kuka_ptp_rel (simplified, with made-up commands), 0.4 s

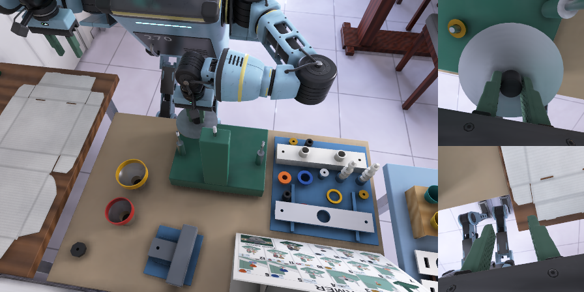R joints 143 58 -71 133 125 -108 83, 322 -237 324, -1 0 -100, 0 -100 0, 43. L joints 123 38 -90 132 90 -89 94, 367 122 135, 0 -1 -100, 0 -100 1, 25. Torso joints 330. Base. Camera 887 277 871, -50 -8 -86, -14 99 -1

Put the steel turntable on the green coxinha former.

R: PTP_REL {A1 0.37, A2 -0.12, A3 0.22, A4 -0.27, A5 0.35, A6 -0.27, A7 0.05}
L: PTP_REL {A1 0.02, A2 12.58, A3 -0.86, A4 -1.73, A5 -0.63, A6 0.59, A7 -14.31}
L: GRIP(0.6)
SET_torso({t1 -2.7})
